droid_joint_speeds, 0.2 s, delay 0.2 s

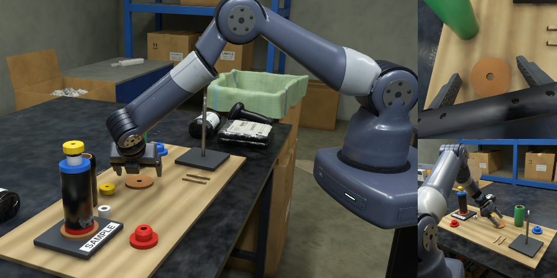R joints 14 72 58 -47 64 -59, 573 -274 48, -21 -62 -76, -95 31 1, 96. Torso joints 542. Base. Camera 715 761 509, -29 -90 -33, -95 30 3

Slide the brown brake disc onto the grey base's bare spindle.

[0.00, 0.01, 0.00, -0.01, -0.01, 0.01, 0.13, 0.000, 0.000, 0.000, 0.00]
